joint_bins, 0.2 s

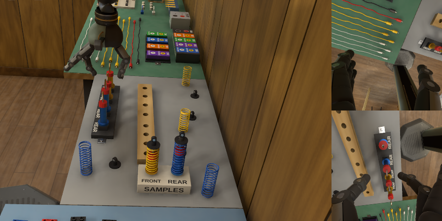R joints 118 30 -117 125 -66 15 18, 417 -123 989, -4 1 -100, -96 27 4, 58, tips 0 -45 145, 23 102 129, 0 31 147, -23 101 131. L joints 140 49 -130 123 -74 26 -114, 446 276 1079, 0 0 -100, 0 -100 0, 126, tips 0 76 145, 23 -74 147, 0 -74 147, -23 -74 147. Torso joints 750. Base. Camera 312 -1001 1451, 27 79 -55, 96 -27 8

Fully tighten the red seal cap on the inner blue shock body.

126 120 122 124 133 126 56 95 128 132 128 128 128 128 128 128 128 128 128 128 128 128 128 128 128 128 128 255 128 128 128 128 128 128 128 128 128 128 128 128 128 128 128 128
